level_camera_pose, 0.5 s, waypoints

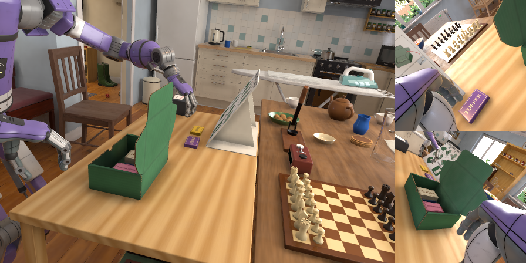R -285 316 520, 22 96 14, 81 -27 52, 52, tips 15 13 125, 21 80 125, 4 80 125, -13 81 122. L -34 337 1055, 0 100 -1, -86 1 51, 65, tips 15 -7 125, 21 -86 126, 4 -87 126, -12 -87 122. Base. Camera 1230, 4 36 93, 99 -11 0
R429579380522596514581473552052t500500500i500500500m500500500r500500500 L491584514500600499414501551065t500500500i500500500m500500500r500500500 B500500500

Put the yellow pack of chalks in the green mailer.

Rm500499500 L512597533500600500402500519064r500499500
